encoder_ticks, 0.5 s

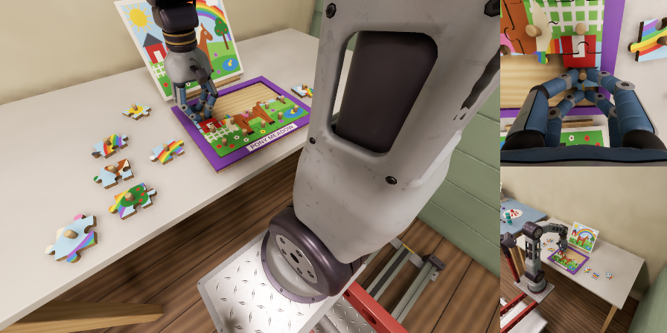R joints -2 3 121 1 56 -87, 712 13 37, 1 1 -100, 3 100 1, 8, tips 18 -13 147, 18 11 147, -18 7 146, -18 -5 146. Torso joints 124. Base. Camera 302 146 328, 49 -36 -79, -59 -81 0
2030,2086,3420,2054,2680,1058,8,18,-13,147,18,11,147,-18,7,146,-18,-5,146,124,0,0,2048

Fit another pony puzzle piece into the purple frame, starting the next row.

2030,2089,3424,2054,2674,1058,18,18,-20,147,18,18,147,-18,14,146,-18,-12,147,124,0,0,2048
